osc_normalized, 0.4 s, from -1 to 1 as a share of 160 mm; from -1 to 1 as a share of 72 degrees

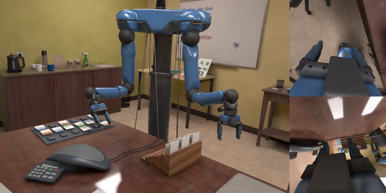R 440 -215 89, 42 63 -65, -84 55 0, 61. L 384 490 88, 8 7 -99, 38 -93 -4, 94. Base. Camera 1621 357 598, -93 -26 -25, -28 96 3

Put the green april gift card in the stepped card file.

[-0.212, -0.685, -0.090, -0.097, 0.061, -0.002, -0.30, 0.000, 0.000, 0.000, 0.000, 0.000, 0.000, -1.00, 0.000, 0.000, 0.000]
